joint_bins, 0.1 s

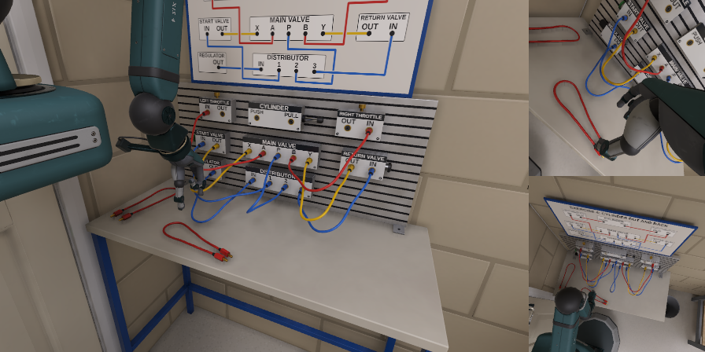R joints -4 50 144 -47 -7, 389 36 149, -6 -8 -100, 98 17 -8, 46, tips 15 5 122, 15 88 122, 6 43 74. Torso joints 787. Camera -59 -391 466, 81 43 -39, 47 -88 2

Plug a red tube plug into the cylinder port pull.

130 138 127 118 112 124 128 127 128 128 128 128 128 128 128 128
